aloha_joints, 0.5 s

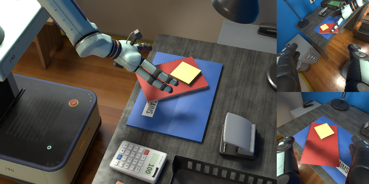R joints -9 42 -10 122 139 34 -107, 667 -73 87, 63 44 -64, 61 -79 6, 152, tips 0 -101 171, 15 99 173, -15 99 173. L joints 3 -12 -12 144 46 27 -33, 462 233 282, 60 -46 -66, -70 -70 -14, 152, tips 0 92 177, 15 -91 178, -15 -91 178. Torso joints 465. Camera 947 -1018 1073, -24 62 -75, 95 31 -4
[0.053, -0.205, -0.217, 2.505, 0.806, 0.472, -0.579, 1.00, 0.000, 0.092, 0.177, 0.015, -0.091, 0.178, -0.015, -0.091, 0.178, -0.163, 0.730, -0.168, 2.136, 2.430, 0.589, -1.863, 1.00, 0.000, -0.101, 0.171, 0.015, 0.099, 0.173, -0.015, 0.099, 0.173, 0.465]

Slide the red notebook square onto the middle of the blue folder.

[0.054, -0.205, -0.217, 2.504, 0.805, 0.474, -0.579, 1.00, 0.000, 0.092, 0.177, 0.015, -0.091, 0.178, -0.015, -0.091, 0.178, -0.179, 0.782, -0.172, 2.079, 2.443, 0.586, -1.851, 1.00, 0.000, -0.101, 0.172, 0.015, 0.099, 0.173, -0.015, 0.099, 0.173, 0.465]
